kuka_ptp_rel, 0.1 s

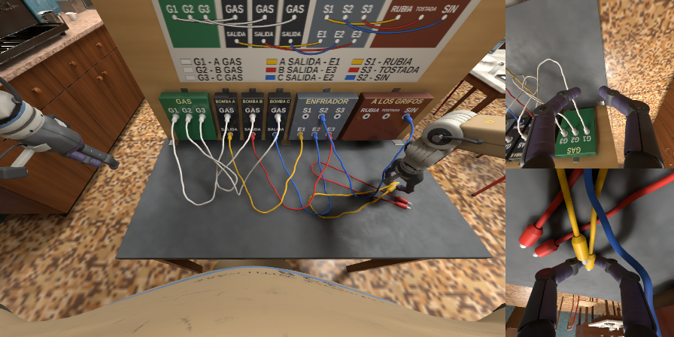R joints 91 53 -122 80 -61 -15 98, 416 -534 16, 12 -33 -94, 93 36 0, 10, tips 0 -13 145, 0 13 145. L joints 142 62 -123 129 -78 16 55, 340 362 241, 21 -4 -98, 17 99 0, 27, tips 0 22 146, 0 -22 146. Torso joints 527. Base. Head 0 54. Camera 91 0 567, 58 0 -81, 0 -100 0

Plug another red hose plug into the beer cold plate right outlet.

R: PTP_REL {A1 1.05, A2 0.96, A3 0.61, A4 1.72, A5 -2.14, A6 -0.16, A7 2.28}
R: GRIP(0.0)
R: SET_thumb({thumb_x 0.0, thumb_y -1.1, thumb_z 0.6})
R: SET_index({index_x 0.0, index_y 1.6, index_z 1.7})
L: PTP_REL {A1 0.06, A2 0.07, A3 0.01, A4 0.11, A5 -0.04, A6 0.00, A7 0.05}
L: GRIP(27.0)
